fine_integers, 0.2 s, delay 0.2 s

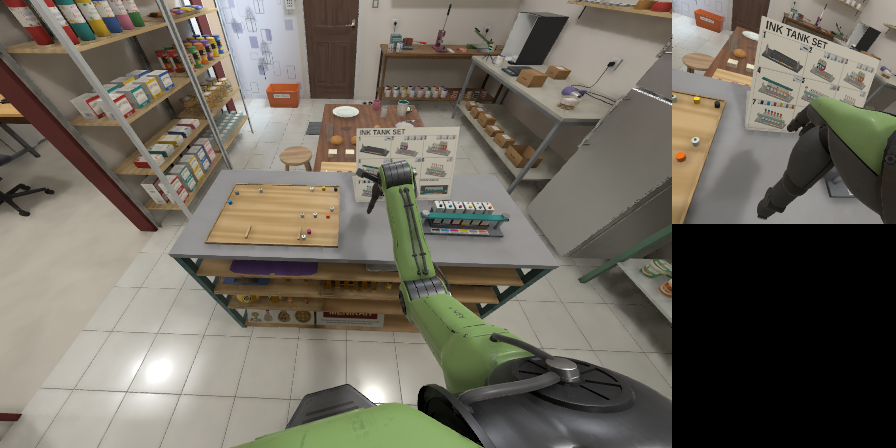R 653 -264 174, 16 17 -97, 81 -58 3, 71, tips 15 -12 123, 15 104 124, 7 43 74, -10 40 66. Base. Camera 127 -17 683, 65 -14 -75, -21 -98 0
65274,-26437,17433,-27062,-14017,-3364,7072,1485,-1213,12286,1524,10395,12430,650,4323,7417,-994,4042,6583,0,0,0

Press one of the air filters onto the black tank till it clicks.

65237,-26405,17453,-27089,-14009,-3370,7082,1477,-1216,12278,1512,10605,12333,652,4322,7406,-1000,4089,6554,2,0,1678
